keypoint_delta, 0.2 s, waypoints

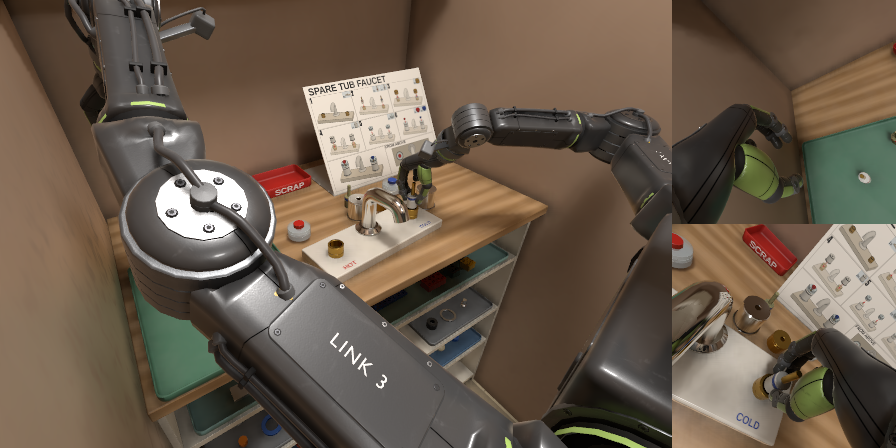R 176 428 723, 1 100 0, -62 1 79, 16, tips 15 31 124, 24 62 125, 6 61 125, -10 42 56, -22 42 51. L -289 217 506, 1 100 -1, 76 -1 -65, 40, tips 15 -19 125, 24 -74 125, 7 -75 125, -10 -41 65, -21 -39 59. Base. Camera 505, -1 57 82, 100 1 0

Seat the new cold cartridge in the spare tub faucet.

R500516500492500510510500487t502511497i499494498m500496498r500500500l501500500 L501499500504501498496501503t500500500i500500500m500500501r500500499l500500500 B500500500
